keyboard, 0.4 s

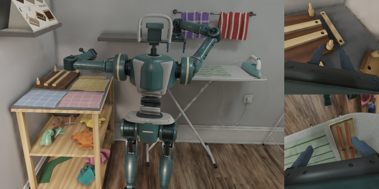R 268 409 1858, 0 100 0, -99 0 10, 110. L -489 574 1935, -59 64 49, 64 1 76, 44. Base. Camera 660, 1 39 92, 100 -3 0

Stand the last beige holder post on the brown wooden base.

L> d3 r2 w3 k1 e3
